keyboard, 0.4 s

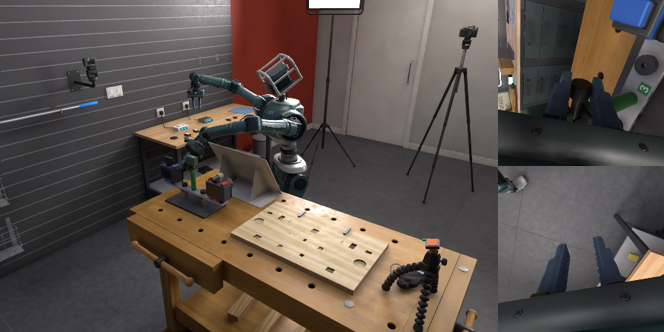R -369 631 2456, 0 100 0, -100 0 9, 30. L -341 746 1725, -49 59 -64, 37 80 47, 23. Base. Camera 969, 0 40 92, 100 1 0

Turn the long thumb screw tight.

L> w1 i13 l10 x6
